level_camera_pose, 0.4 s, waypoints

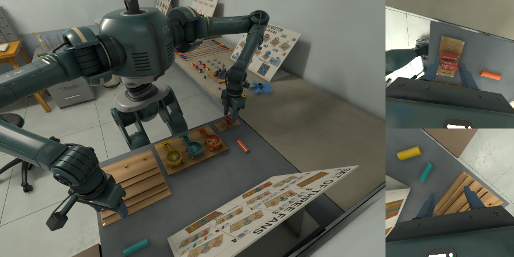R -229 499 204, 0 100 0, -97 0 24, 67. L 165 553 656, -1 100 0, 46 0 -89, 49. Base. Camera 592, -1 69 72, 100 2 0
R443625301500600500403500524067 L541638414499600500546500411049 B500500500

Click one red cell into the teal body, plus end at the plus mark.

L507637393499600500546500411039
